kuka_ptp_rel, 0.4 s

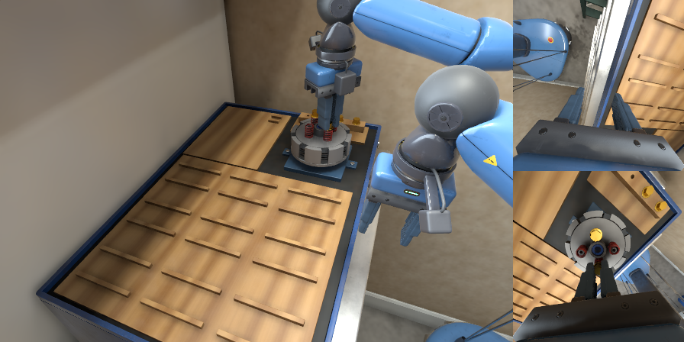R joints -23 39 69 0 -108 -127, 608 6 121, 0 0 -100, -50 -87 0, 13. L joints -4 -2 123 0 -113 -71, 426 189 82, 14 -1 -99, 96 25 13, 52. Torso joints 832. Base. Camera 384 557 476, 47 -61 -64, -82 -57 -6

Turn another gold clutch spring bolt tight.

R: PTP_REL {A1 -0.02, A2 0.00, A3 -0.01, A4 -0.09, A5 -0.03, A6 45.54}
R: GRIP(8.1)
